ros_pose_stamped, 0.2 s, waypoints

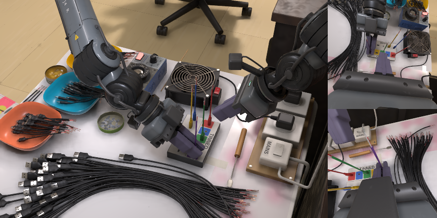R 484 55 40, 15 77 -61, 98 -20 0, 8. L 446 101 127, -13 -63 -76, -98 20 0, 0. Base. Camera 1107 116 780, -70 -15 -70, -19 98 -2
right_pose: {position: {x: 0.4835, y: 0.0550, z: 0.0396}, orientation: {x: -0.695, y: -0.569, z: -0.339, w: 0.280}}
right_gripper: {position: 0.0076}
left_pose: {position: {x: 0.4464, y: 0.1008, z: 0.1265}, orientation: {x: 0.594, y: -0.728, z: 0.217, w: 0.265}}
left_gripper: {position: 0.0000}
base: {forward: 0.0000, left: 0.0000, turn_left: 0.000}

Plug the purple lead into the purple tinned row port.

right_pose: {position: {x: 0.4833, y: 0.0540, z: 0.0397}, orientation: {x: -0.696, y: -0.569, z: -0.338, w: 0.279}}
right_gripper: {position: 0.0156}
left_pose: {position: {x: 0.4466, y: 0.1001, z: 0.1265}, orientation: {x: 0.591, y: -0.729, z: 0.218, w: 0.267}}
left_gripper: {position: 0.0001}
base: {forward: -0.0003, left: 0.0000, turn_left: 0.000}
